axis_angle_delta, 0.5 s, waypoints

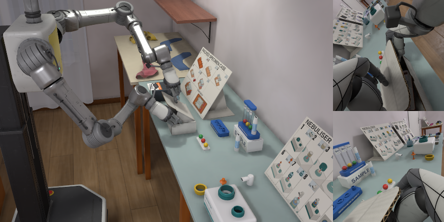R 674 -74 82, 70 21 -69, 32 -95 3, 13, tips 15 30 134, 16 71 135, 7 47 79, -11 43 71. L 666 72 144, 13 17 -98, -31 94 12, 50, tips 11 -6 134, 16 -96 136, 7 -47 80, -11 -44 71. Base. Camera 410 -1562 965, 12 87 -48, 99 -14 0

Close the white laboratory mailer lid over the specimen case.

right position: -0.6 -0.1 0.4; rotation: 0.78 -0.62 0.03 0.4; thumb: 0.0 0.0 0.0; index: 0.0 0.0 0.0; middle: 0.0 0.0 0.1; ring: 0.0 0.0 0.0
left position: 0.0 0.0 -0.1; rotation: 0.84 0.46 -0.29 0.2; gripper: 5.0; thumb: 0.0 0.0 0.0; index: 0.0 0.0 -0.1; middle: 0.0 0.0 -0.1; ring: 0.0 0.0 0.0
base: 0.0 0.0 0.0
